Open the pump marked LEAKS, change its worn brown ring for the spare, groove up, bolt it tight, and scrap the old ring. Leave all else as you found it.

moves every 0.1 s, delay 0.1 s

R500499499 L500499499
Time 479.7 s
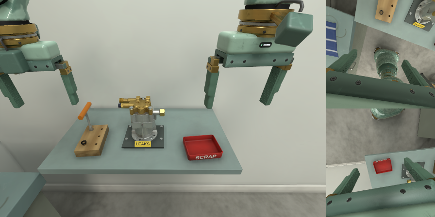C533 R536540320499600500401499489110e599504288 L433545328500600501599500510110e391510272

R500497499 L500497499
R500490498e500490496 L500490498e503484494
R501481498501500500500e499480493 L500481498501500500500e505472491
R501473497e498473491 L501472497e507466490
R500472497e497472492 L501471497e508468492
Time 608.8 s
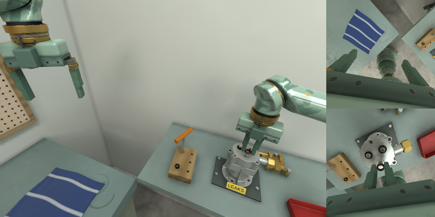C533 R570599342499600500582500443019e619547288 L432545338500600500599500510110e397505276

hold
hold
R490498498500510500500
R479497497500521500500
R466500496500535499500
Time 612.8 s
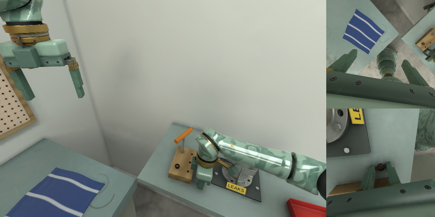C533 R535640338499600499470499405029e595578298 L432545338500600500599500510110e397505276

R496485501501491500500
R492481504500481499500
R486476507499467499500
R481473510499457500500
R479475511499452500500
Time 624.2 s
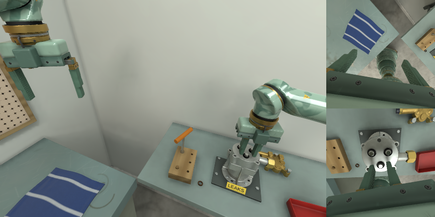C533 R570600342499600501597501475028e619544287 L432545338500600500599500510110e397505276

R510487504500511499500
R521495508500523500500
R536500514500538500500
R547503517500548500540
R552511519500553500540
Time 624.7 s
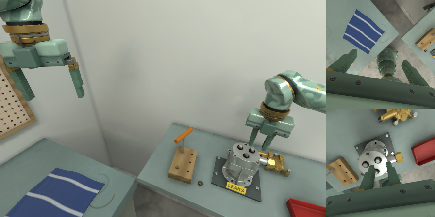C533 R581597346500600500579500439031e621544286 L432545338500600500599500510110e397505276

R551521519500554500540
R547533517500549500540
R542542516500544499524
R541547516500543499500
R538545515501540499500
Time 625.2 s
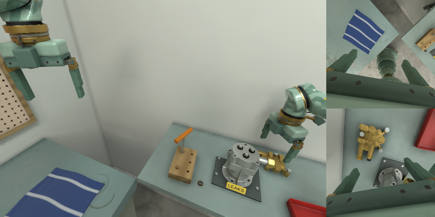C533 R608615356499600499494499400110e620553285 L432545338500600500599500510110e397505276

R532538512501533499500
R522527508501524499500
R512515504501513499500
R504505502
hold
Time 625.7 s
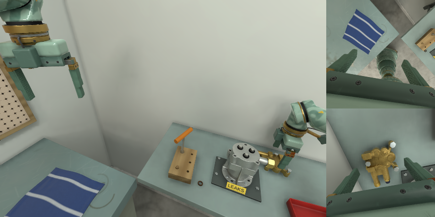C533 R618627360500600500458499409110e616559289 L432545338500600500599500510110e397505276

R499499500500500500500
hold
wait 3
R500508500
R500516501
R499521501
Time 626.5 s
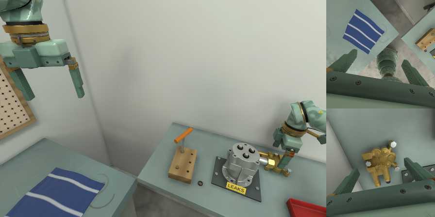C533 R618628360500600500458500409110e616559289 L432545338500600500599500510110e397505276

R500522500501499500500
R500518499
R500512499
R500506500
hold
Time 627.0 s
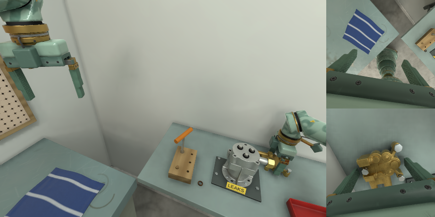C533 R618639360499600500459500409110e613564290 L432545338500600500599500510110e397505276

hold
R500499500500500500460
R500500500500500500460
R500500500500500500460
R500500500500500500490
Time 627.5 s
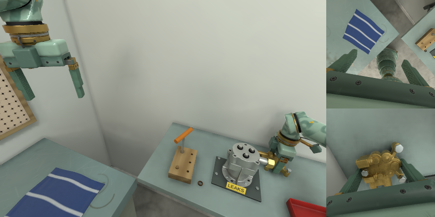C533 R618639360499600500459500409090e613564291 L432545338500600500599500510110e397505276

R500500500500500500490
R500500500500500500490
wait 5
R500497500
R500493500
R500487500
R499480499
R495474497
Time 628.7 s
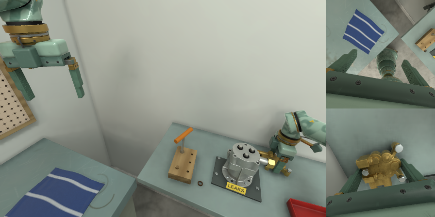C533 R618638360500600499459499409090e613563290 L432545338500600500599500510110e397505276

R491467496
R485457496
R481447495
R478443494
R477443494
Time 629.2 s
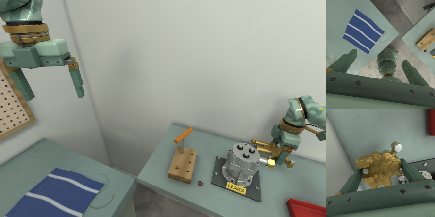C533 R611617358500600500459500409090e619553286 L432545338500600500599500510110e397505276

R472447493
R466452491
R457465488
R449477487
R444490486500500501500
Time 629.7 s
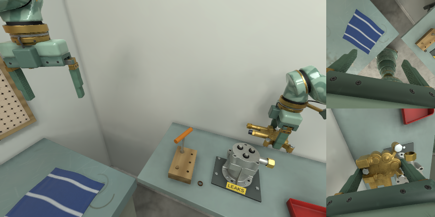C533 R597596355500600500459500409090e620547286 L432545338500600500599500510110e397505276

R445498486
R455504488e491503510
R469505491e494503506
R483502495e496502504
Re499501501
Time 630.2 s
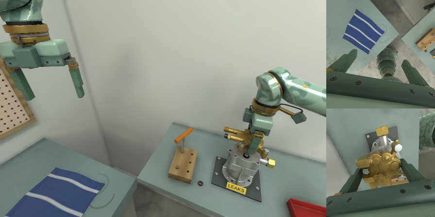C533 R572597349500600500459500409090e616548291 L432545338500600500599500510110e397505276

R499497499
hold
hold
hold
R499498499
R499500499
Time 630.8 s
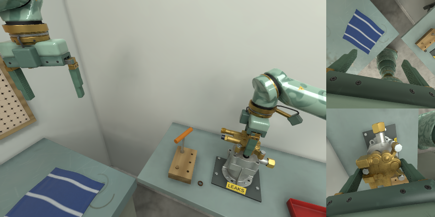C533 R572598349499600500459499409090e616548291 L432545338500600500599500510110e397505276

R499501499
R500502499
R500502499
R500502499
R499502499
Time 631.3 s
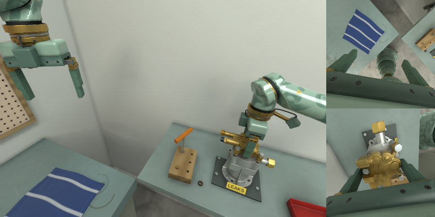C533 R571600349499600500459500409090e616550291 L432545338500600500599500510110e397505276

R499502499
R500502499
R500502499
R500502499
R500503499
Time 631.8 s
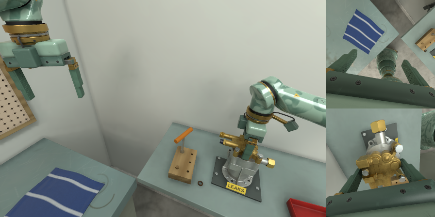C533 R571603349499600500459500409090e616551291 L432545338500600500599500510110e397505276

R500505499
R500497500
hold
hold
R500497499
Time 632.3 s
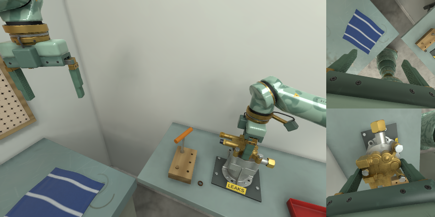C533 R571603349499600499459499409090e615551291 L432545338500600500599500510110e397505276

hold
hold
R500500499500500500520
hold
hold
hold
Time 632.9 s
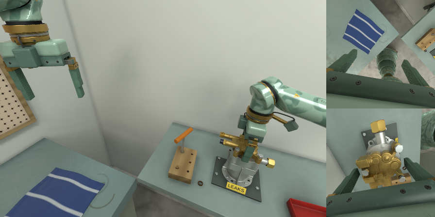C533 R572603349499600500459499409110e616551291 L432545338500600500599500510110e397505276

hold
hold
R500493499
R500487499
R500478500
R498474500
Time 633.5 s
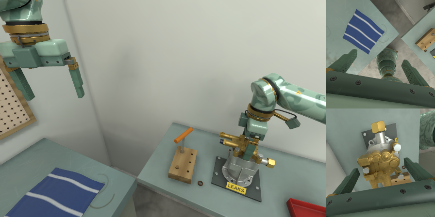C533 R571600349499600500459499409110e616550291 L432545338500600500599500510110e397505276

R491477504500502500500
R481485508500504500500
R467494514500507499500
R455499519500509500500
R450504521501509500500
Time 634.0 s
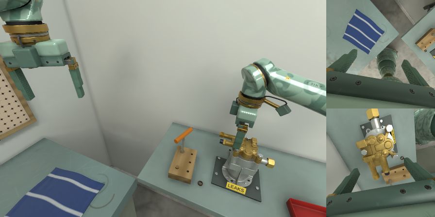C533 R561592353500600499452499412110e610546297 L432545338500600500599500510110e397505276

R450508522501509500500
R450512521501510500500
R450514521501510500500
R451516521501509500500
R453515521501509501500
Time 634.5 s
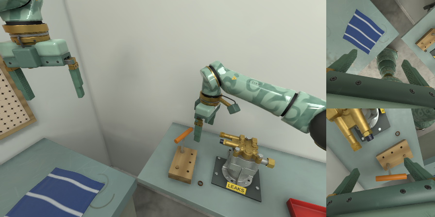C533 R533598365500600499436499423110e581550312 L432545338500600500599500510110e397505276

R462514517501507501500
R473512511501505501500
R487507505501503500500
R496502502
hold
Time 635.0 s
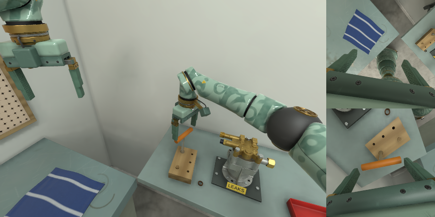C533 R520603370499600500430499429110e567552314 L432545338500600500599500510110e397505276

hold
R499507499
R499515499
R499522499
R500524499
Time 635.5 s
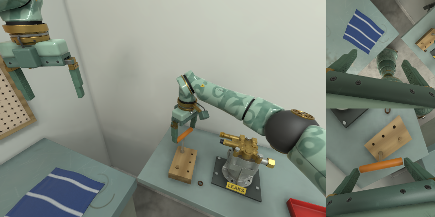C533 R520609370499600500430500428110e566555314 L432545338500600500599500510110e397505276

R500519499
R500512499
R500506499
R500503499
hold
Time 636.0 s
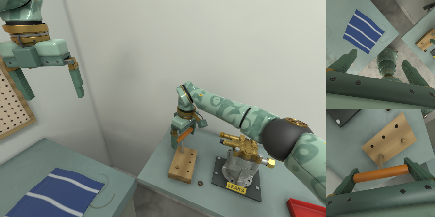C533 R520615370499600500430500429110e566559313 L432545338500600500599500510110e397505276

hold
R500499500500500500460
R500499500500500500460
R500499499500500500460
R500499499500500500490
R500499500500500500490
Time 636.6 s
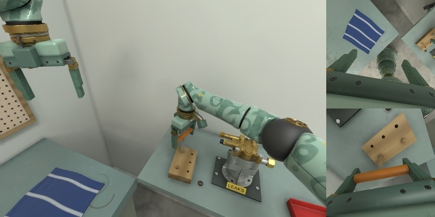C533 R520615370499600500430500429104e566559313 L432545338500600500599500510110e397505276

R500499500500500500490
hold
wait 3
R500497499
R500494499
R500489499
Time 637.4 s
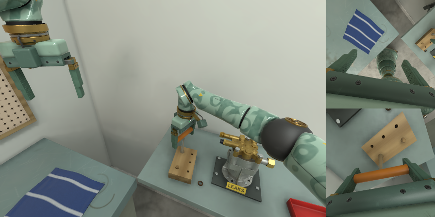C533 R520614370499600500430500429104e566558313 L432545338500600500599500510110e397505276

R500485499
R500480499
R501479499500498500500
R504482497500489500500
R507484495500478500500
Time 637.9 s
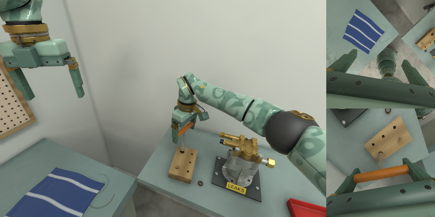C533 R520606370499600500432500427104e567554314 L432545338500600500599500510110e397505276

R512482492499463499500
R515478489499453499500
R516475488499447500500
R517475488499446500500
R517475488499446500500
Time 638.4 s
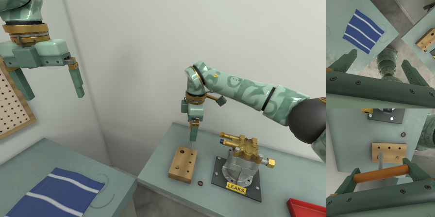C533 R527596366499600500502500400104e576546313 L432545338500600500599500510110e397505276

R517475488499446500500
R516474488499446500500
R516474488500446500500
R516475488500445500500
R517475488499445500500
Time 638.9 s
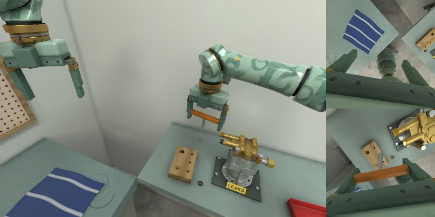C533 R536583360500600500584500446104e586535309 L432545338500600500599500510110e397505276

R517475488499446500500
R516476488500445500500
R516482488500446500500
R517487488499445500500
R517492488499445500500
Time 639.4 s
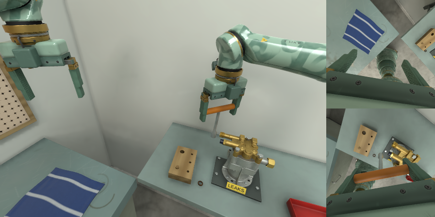C533 R544572354500600500591500541104e595525304 L432545338500600500599500510110e397505276

R516494488500445500500
R516495488500446500500
R516496488499447500500
R516498489499446500500
R516501488500445500500
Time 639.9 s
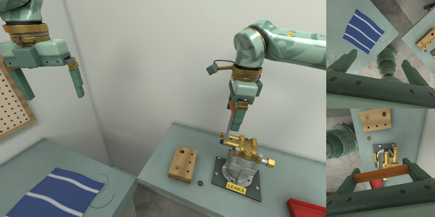C533 R554570348500600500507500600104e605520296 L432545338500600500599500510110e397505276

R516503488500445500500
R516505488500448500500
R513504491500457500500
R509502493499468500500
R504500496499483499500
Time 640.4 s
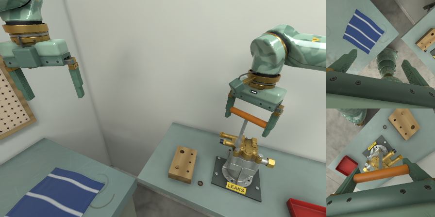C533 R561572343499600500431499573104e611521290 L432545338500600500599500510110e397505276

hold
hold
hold
hold
R500502500501500501500
R499504500
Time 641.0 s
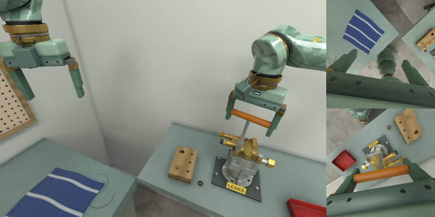C533 R561572342500600500428500569104e611520290 L432545338500600500599500510110e397505276

R500505499
R500504499
R500503499
R500502499
R500502500
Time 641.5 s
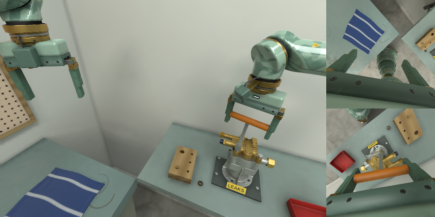C533 R561575342499600501427499569104e612522290 L432545338500600500599500510110e397505276

hold
R500499500
hold
R500499500501503500500
R500499500500522500500
R500499500500542500500
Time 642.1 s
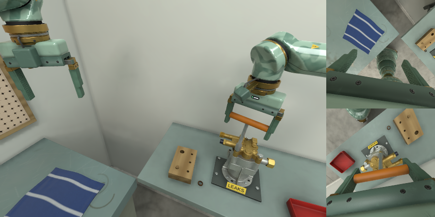C533 R561575342499600500428499570104e612522290 L432545338500600500599500510110e397505276

R500499500501552500500
R500499500501553500500
R500499500501554500500
R500499500501555500500
R500499500501554500500
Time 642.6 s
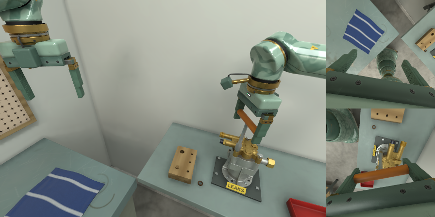C533 R561575342500600500508500600104e612524291 L432545338500600500599500510110e397505276

R500499500501554500500
R500499500501555500500
R500499500501554500500
R500499500501554500500
R500499501501554500500
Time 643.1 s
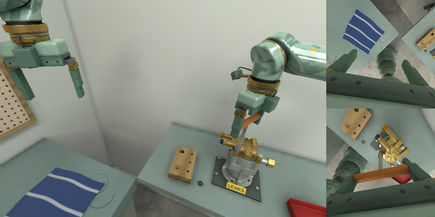C533 R561575342499600500592501540104e613528292 L432545338500600500599500510110e397505276

R500499501500554500500
R500499501501555500500
R500499500501554499500
R500499500501554500500
R500499500501554500500
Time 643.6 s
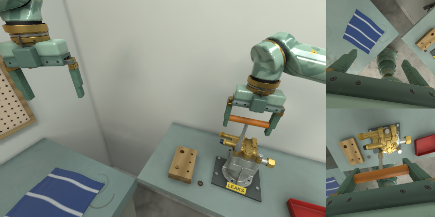C533 R561575342499600500584500445104e613532292 L432545338500600500599500510110e397505276

R500500501501554500500
R500500501500555500500
R500499501500554500500
R500499500501554500500
R500499500501554500500
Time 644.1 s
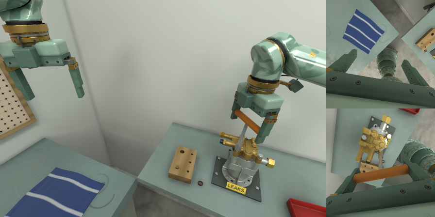C533 R561575342499600499511499401104e613535293 L432545338500600500599500510110e397505276

R500499500501555500500
R500499501501555500500
R500500501501554500500
R500499501501551500500
R500496500501532500500
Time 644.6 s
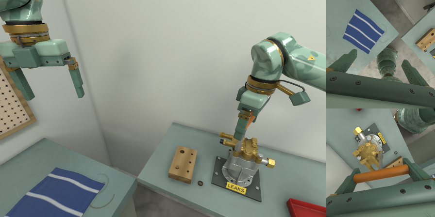C533 R561575342499600500423499436104e612539294 L432545338500600500599500510110e397505276

R500492500501508500500
R500493500501479500500
R500497499500457500500
R500499499500445500500
R500499499500444500500
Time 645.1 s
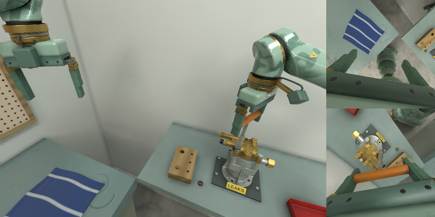C533 R561573343499600500425500434104e612538294 L432545338500600500599500510110e397505276

R500499499500444500500
R500499499500444500500
R500499499500444500500
R500499499500444500500
R500499500500443500500
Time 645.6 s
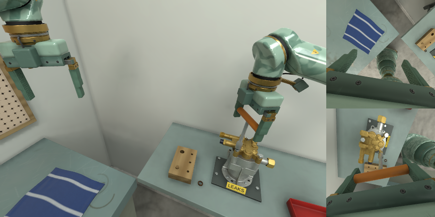C533 R561573342499600500527500404104e613533293 L432545338500600500599500510110e397505276

R500499500501443500500
R500499499501444500500
R500499499501444500500
R500499499500444499500
R500499499500443499500
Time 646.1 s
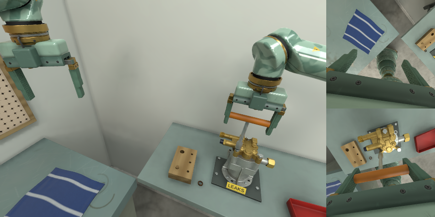C533 R561573343499600500593501463104e613530292 L432545338500600500599500510110e397505276

R500499499500444500500
R500499499500444500500
R501499499500444500500
R500499500500443500500
R500499500500443500500
